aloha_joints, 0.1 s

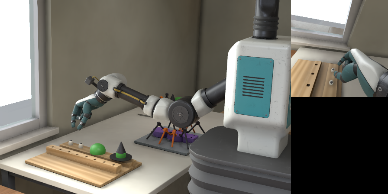R joints 47 -3 60 4 -63 30, 709 -162 103, 15 41 -90, 94 -35 -1, 12, tips 15 27 125, 15 66 125, 6 44 74, -10 41 66, -22 39 60. Torso joints 400. Base. Camera -299 1294 663, 43 -87 -24, -89 -45 3
[0.820, -0.051, 1.042, 0.073, -1.093, 0.529, 0.13, 0.015, 0.027, 0.125, 0.015, 0.066, 0.125, 0.006, 0.044, 0.074, -0.010, 0.041, 0.066, -0.022, 0.039, 0.060, 0.400, 0.000, 0.000, 0.000]

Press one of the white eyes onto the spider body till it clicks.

[0.858, -0.089, 0.867, -0.023, -0.953, 0.612, 0.12, 0.015, 0.027, 0.125, 0.016, 0.066, 0.126, 0.006, 0.044, 0.074, -0.010, 0.041, 0.066, -0.021, 0.039, 0.059, 0.400, 0.000, 0.000, 0.000]
